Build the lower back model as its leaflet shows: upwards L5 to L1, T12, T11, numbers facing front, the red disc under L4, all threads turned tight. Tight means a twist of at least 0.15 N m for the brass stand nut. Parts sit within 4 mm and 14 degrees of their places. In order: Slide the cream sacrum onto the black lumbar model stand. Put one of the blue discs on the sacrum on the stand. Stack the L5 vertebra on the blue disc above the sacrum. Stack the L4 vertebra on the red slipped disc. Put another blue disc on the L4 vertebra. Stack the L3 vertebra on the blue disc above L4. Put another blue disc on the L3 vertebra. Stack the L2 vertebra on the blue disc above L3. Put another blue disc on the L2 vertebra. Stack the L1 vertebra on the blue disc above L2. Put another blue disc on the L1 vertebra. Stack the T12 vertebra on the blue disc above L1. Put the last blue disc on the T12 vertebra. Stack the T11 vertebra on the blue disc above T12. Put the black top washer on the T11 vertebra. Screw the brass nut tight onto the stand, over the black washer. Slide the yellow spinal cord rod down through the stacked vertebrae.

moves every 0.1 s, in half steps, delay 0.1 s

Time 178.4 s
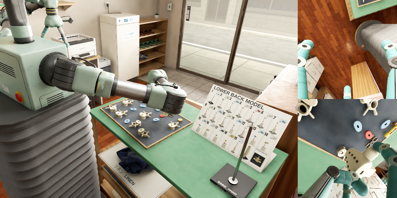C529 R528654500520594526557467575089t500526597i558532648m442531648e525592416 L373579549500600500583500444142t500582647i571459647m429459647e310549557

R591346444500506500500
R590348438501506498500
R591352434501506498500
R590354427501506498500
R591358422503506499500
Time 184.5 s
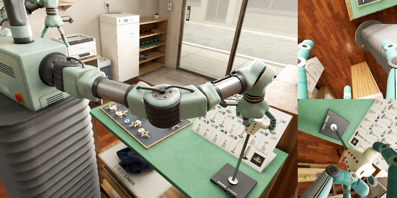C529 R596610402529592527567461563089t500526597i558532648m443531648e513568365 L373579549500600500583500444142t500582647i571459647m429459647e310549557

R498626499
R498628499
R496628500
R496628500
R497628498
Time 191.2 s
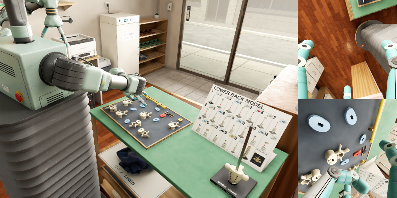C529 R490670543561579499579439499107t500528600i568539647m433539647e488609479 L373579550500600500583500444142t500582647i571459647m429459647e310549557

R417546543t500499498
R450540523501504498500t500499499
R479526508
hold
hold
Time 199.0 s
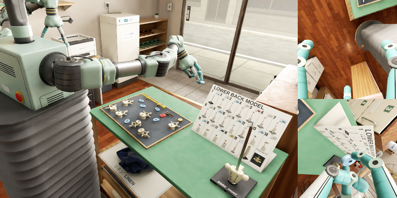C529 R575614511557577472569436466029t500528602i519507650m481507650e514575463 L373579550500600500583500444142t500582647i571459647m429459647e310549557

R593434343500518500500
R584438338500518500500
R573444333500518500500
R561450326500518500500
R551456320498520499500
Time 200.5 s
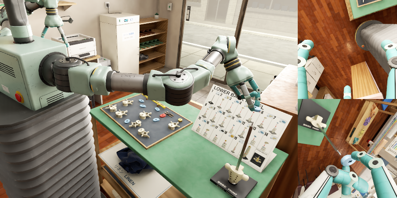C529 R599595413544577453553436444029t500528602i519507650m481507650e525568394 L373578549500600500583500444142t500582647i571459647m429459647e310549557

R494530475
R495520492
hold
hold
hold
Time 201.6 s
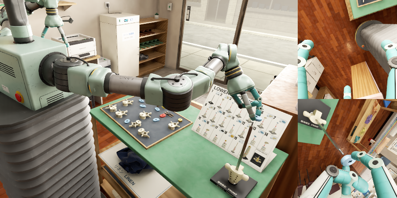C529 R599600408543577453552436444029t500528602i519507650m481507650e524570388 L374579549500600500583500444142t500582647i571459647m429459647e310549557

R494496501
R493496503
R492496505
hold
hold
hold
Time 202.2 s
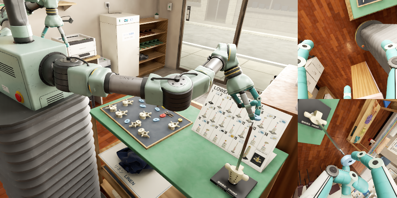C529 R598600409543577453552436444029t500528602i519507650m481507650e524570388 L374579549500600500583500444142t500582647i571459647m429459647e310549557

hold
R497498498
R497500498
R496504495498500499500
R496508495
R496512495498498499500
R495512497
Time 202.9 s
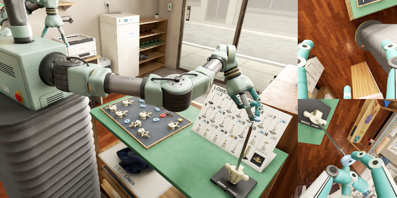C529 R598601409543576452552435444029t500528602i519507650m481507650e524570388 L373579549500600500583500444142t500582647i571459647m429459647e310549557

R495512497
R495512497501498498500
R497510498
R497510498
R497506498
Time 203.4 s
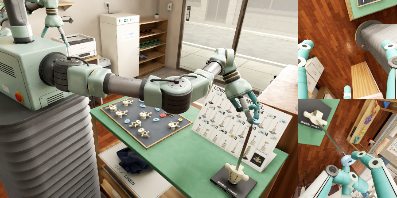C529 R598604408544576453552435445029t500528602i519507650m481507650e523571386 L374579549500600500583500444142t500582647i571459647m429459647e310549557

R497504498
hold
hold
hold
R496502500498500499500
R496510500
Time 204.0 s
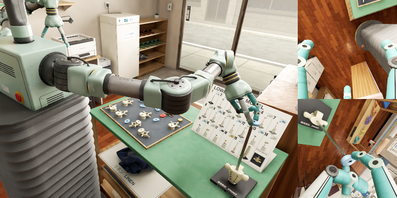C529 R598605408545576453552435445029t500528602i519507650m481507650e523571386 L374579549500600500583500444142t500582647i571459647m429459647e310549557

R496526500497500498500
R496540500495500497500
R496556500
R496568500498500496500
R497580498
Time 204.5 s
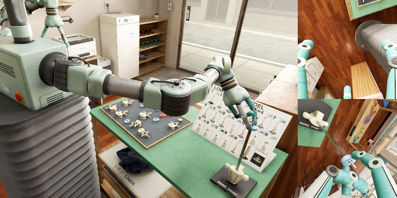C529 R598612408546574451551433446029t500528602i520507650m482507650e523572386 L373579549500600500583500444142t500582647i571459647m429459647e310549557

R497588498499500497500e503516507
R497592498
R498594499
R498594499
R497594498
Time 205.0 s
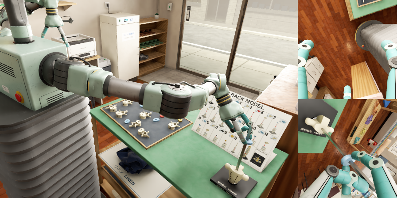C529 R598630408546573450550432447029t500528602i519507650m482506650e523576386 L373579549500600500583500444142t500582647i571459647m429459647e310549557

R496594500
R496596500
R496596500
R497594498
R497592498
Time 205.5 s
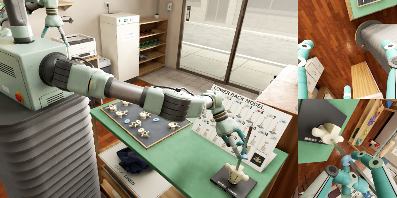C529 R598648408546573450550432447029t500528602i519507650m482506650e523582389 L374579549500600500583500444142t500582647i571459647m429459647e310549557

R497586498
R496574500
R497560498
R498542499
R498526499
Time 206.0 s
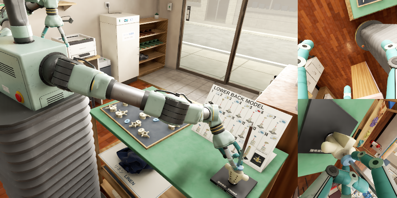C529 R598664408546574451551432447029t500528602i520507650m482506650e523589395 L374579549500600500583500444142t500582647i571459647m429459647e310549557

hold
hold
hold
hold
Ri509505501m491505501
Ri509505500m491505500
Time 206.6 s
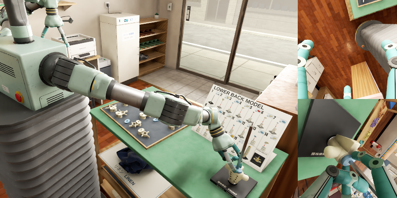C529 R598667408547574451551432447029t500528602i520507650m482506650e523591396 L373579549500600500583500444142t500582647i571459647m429459647e310549557

hold
Ri506505499m493505499
Ri505506498m495506498
Ri505506498m495506498
Ri506506498m494506498
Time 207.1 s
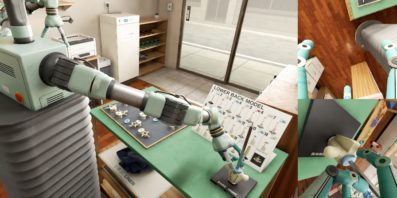C529 R598667408546574451551432447045t500528602i529514649m472513649e523591396 L374579549500600500583500444142t500582647i571459647m429459647e310549557

Ri508506499m492506499
Ri507505499m492506499
hold
hold
R490492505
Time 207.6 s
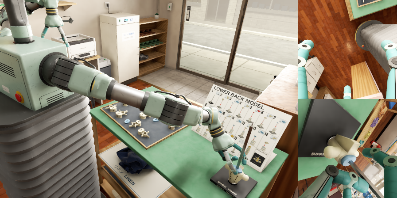C529 R598667408546574451551432447061t500528602i538522647m462522647e523591396 L373579549500600500583500444142t500582647i571459647m429459647e310549557

R482486514
R467474531
R452462548e504480500
R435452566500498500500
R423444582501496503500
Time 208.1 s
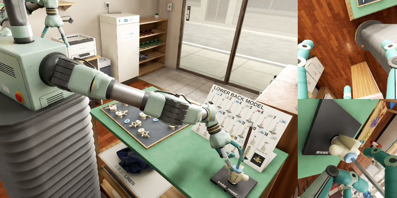C529 R595664412547574451550432446063t500528602i539522647m461523647e523589395 L374579549500600500583500444142t500582647i571459647m429459647e310549557

R413448602502490504500
R408454617506482506500
R405468634508472510500
R402478642510464514500
R398486646511458516500
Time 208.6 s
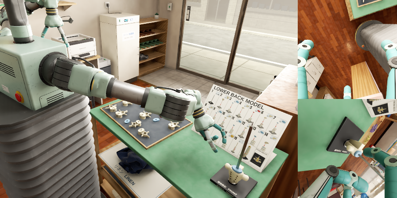C529 R579656431548576457556435449063t500528602i539522647m461523647e524586396 L373579549500600500583500444142t500582647i571459647m429459647e310549557

R392490643510456518500e508504552
R386492638510454518500e507502556
R382494634509454520500e506506563
R376496630509454520500
R372500626508454521500
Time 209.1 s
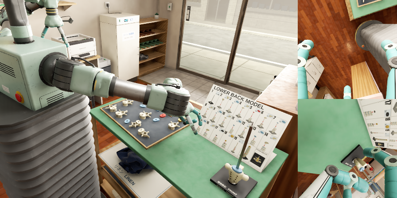C529 R559655459549584476576445464063t500528602i539522647m461523647e526586405 L373579549500600500583500444142t500582647i571459647m429459647e310549557

R369504619507454523500
R367506615505452522500
R365508611504452524500
R362510608502450523500
R360512604501450524500
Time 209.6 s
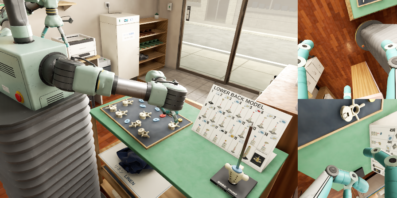C529 R535656483541591494590458488063t500528602i539522647m461523647e525590419 L373579549500600500583500444142t500582647i571459647m429459647e310549557

R358514600500450523500
R354518595499450525500
R353520592497450524500
R352524587495450523500
R349524583493450522500
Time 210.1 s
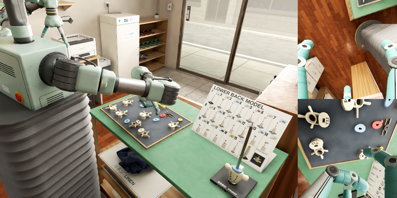C529 R508659503527596505594473519063t500528602i539522647m461523647e521595437 L373579550500600500583500444142t500582647i571459647m429459647e310549557

R348528578492450521500
R346528574491448522500e435540605
R345530568489448521500e425546602
R344532561489450521500
R358536551488454519500
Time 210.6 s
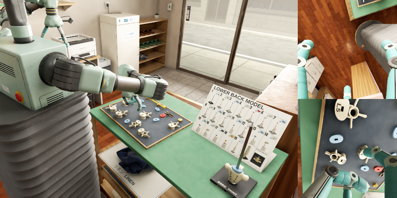C529 R478665519511599505585488551063t500528602i539522647m461523647e511602457 L373579550500600500583500444142t500582647i571459647m429459647e310549557

R379542540490462515500
R416542525494472510500
R451538514
R479526503498492503500
hold
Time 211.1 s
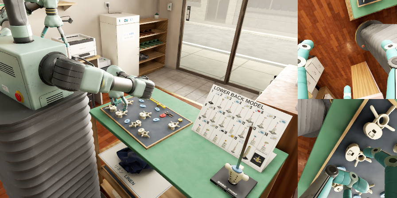C529 R456673527501600500571499570063t500528602i539522647m461523647e498609470 L373579550500600500583500444142t500582647i571459647m429459647e310549557

hold
hold
hold
hold
hold
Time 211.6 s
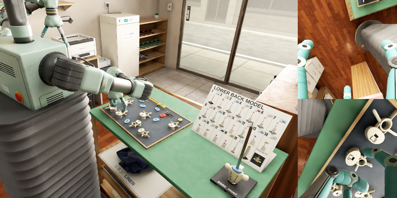C529 R455675527500600500570501571063t500528602i539522647m461523647e497610470 L373579550500600500583500444142t500582647i571459647m429459647e310549557

R502498497
R505498496
hold
hold
hold
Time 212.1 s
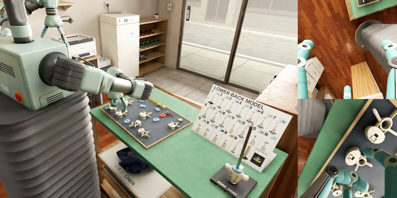C529 R456675527500600500570500571063t500528602i539522647m461523647e497610470 L373579550500600500583500444142t500582647i571459647m429459647e310549557

R500508496
R500520496
R500536496
R501548498
R501546498
R499538497
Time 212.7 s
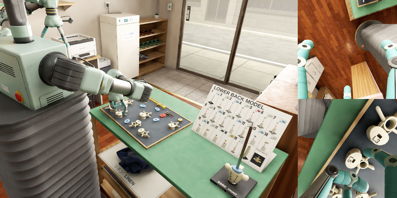C529 R456680527500600499570500571063t500528602i539522647m461523647e496613469 L373579550500600500583500444142t500582647i571459647m429459647e310549557

R499522497
hold
hold
hold
R502498497
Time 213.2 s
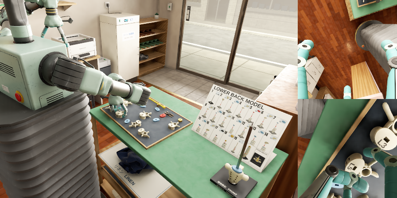C529 R456685527500600500570500571063t500528602i539522647m461523647e494616469 L373579550500600500583500444142t500582647i571459647m429459647e310549557

hold
hold
hold
Ri489494500m511494500
hold
Ri489494500m511494500
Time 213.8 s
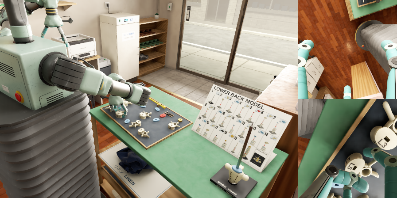C529 R456685527500600500570500571060t500528602i538521647m462522647e494616468 L373579550500600500583500444142t500582647i571459647m429459647e310549557

Ri491495499m509495499
Ri488494498m512494499
hold
Ri488497498m511497498
R499498497i488499498
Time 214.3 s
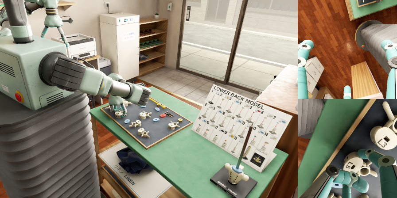C529 R456685527500600500570500571048t500528602i531514648m470514648e494616468 L373579550500600500583500444142t500582647i571459647m429459647e310549557

Rm511499498
hold
hold
R499488497
R499476497
R501456498
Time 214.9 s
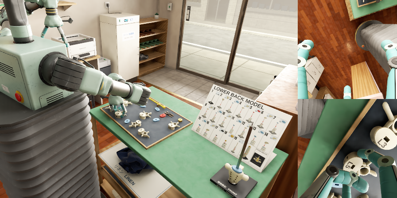C529 R456684527500600499570500571048t500528602i530514648m469515648e494616468 L373579550500600500583500444142t500582647i571459647m429459647e310549557

R501440498e514472508
R499438497
R499448497
R499466497500498500500
hold
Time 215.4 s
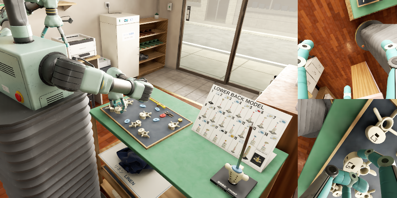C529 R456675527500600500570500571048t500528602i530514648m469515648e497611470 L373579550500600500583500444142t500582647i571459647m429459647e310549557

R501490498
hold
hold
hold
B500500501
B504499511
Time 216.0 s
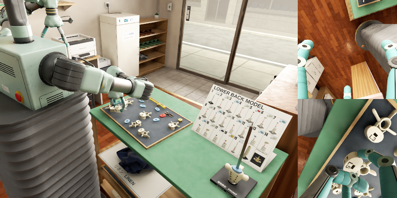C529 R456674527500600500569500572048t500528602i530514648m469515648e497610470 L373579550500600500583500444142t500582647i571459647m429459647e310549557

B510496527
B517493546
B521492558
B523491564
B521492560
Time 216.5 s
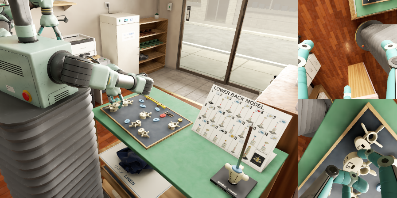C529 R450674538500600500561500579048t500528602i530514648m469515648e498610486 L366579551500600500588500453142t500582647i571459647m429459647e302549551

B517493549
R498494492 B511496531
hold
hold
hold
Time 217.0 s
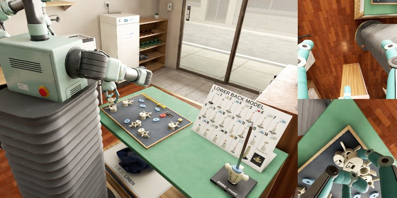C529 R442674551500600499549501587048t500528602i530514648m469515648e496610506 L356579552500600500594500467142t500582647i571459647m429459647e292549542

hold
hold
hold
hold
hold
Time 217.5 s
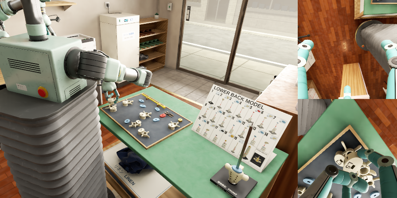C529 R442674550500600499549500587048t500528602i530514648m469515648e496610506 L356579552500600500594500466142t500582647i571459647m429459647e293549543

hold
R520486491502502501500
R543474484504502505500
R581452472506506509500
R611434461508506514500 L504498498
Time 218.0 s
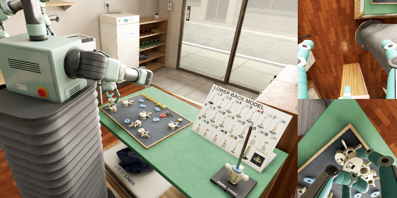C529 R444673550500600500550500587048t500528602i530514648m469515648e498609505 L356579552500600500594500466142t500582647i571459647m429459647e293549543

R636420452509508515500
R649412446511508516500e629452383
R650410440513508513500e621452370
R649408435514510511500e610450361
R647408431516510508500
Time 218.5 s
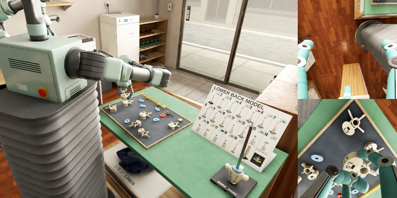C529 R468659542490599507554499584048t500528602i530514648m469515649e521601486 L356579552500600500594500466142t500582647i571459647m429459647e293549543

R646408428515510507500
R647410427515508502500
R646412424513508501500
R643414422513508498500
R644416420510508495500
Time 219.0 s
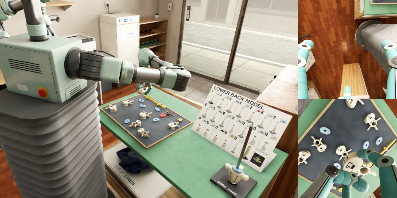C529 R495642529487598518559493580048t500528602i530514648m469515649e538590458 L356579552500600500594500466142t500582647i571459647m429459647e293549543

R641418418509508494500
R640420415507508493500
R637424409504508493500
R636426403501508491500
R634430398499508490500
